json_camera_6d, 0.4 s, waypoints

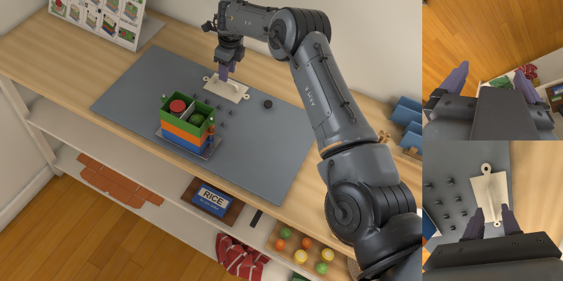R 50 -214 1200, -3 57 82, 50 -70 51, 36. L -40 568 776, -2 57 82, -32 -78 53, 94. Base. Camera 1794, 2 -57 -82
{"right": {"position": [0.050, -0.214, 1.200], "rotation": [-0.865, -0.426, 0.265, 0.500, -0.703, 0.505], "gripper": 0.036}, "left": {"position": [-0.040, 0.568, 0.776], "rotation": [-0.948, 0.248, -0.200, -0.317, -0.783, 0.534], "gripper": 0.094}, "base": [0.000, 0.000, 0.000]}

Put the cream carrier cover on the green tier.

{"right": {"position": [0.049, -0.191, 1.231], "rotation": [-0.861, -0.427, 0.276, 0.508, -0.699, 0.503], "gripper": 0.036}, "left": {"position": [-0.040, 0.568, 0.776], "rotation": [-0.948, 0.248, -0.200, -0.318, -0.783, 0.534], "gripper": 0.094}, "base": [0.000, 0.000, 0.000]}
